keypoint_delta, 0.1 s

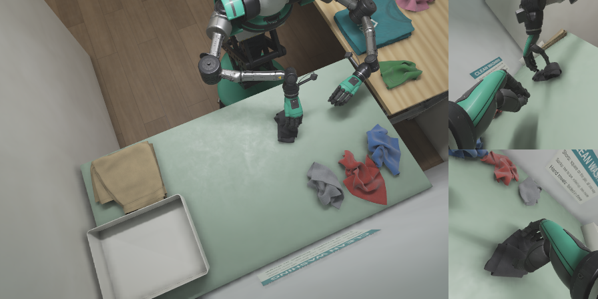R 291 1142 496, 0 100 0, 28 0 -96, 58, tips 15 10 124, 21 84 125, 4 83 125, -13 84 122, -28 87 109. L 475 1129 574, -41 82 -39, 60 57 57, 0, tips 13 -43 123, 22 -50 126, 3 -51 125, -12 -50 122, -27 -53 109. Base. Camera 1206, -2 96 29, 100 2 0

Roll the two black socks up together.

R498494510497501505501499491t500497500i500503500m500503500r500503500l500502500 L500500500t499499499i500501500m500500500r500500500l500500500
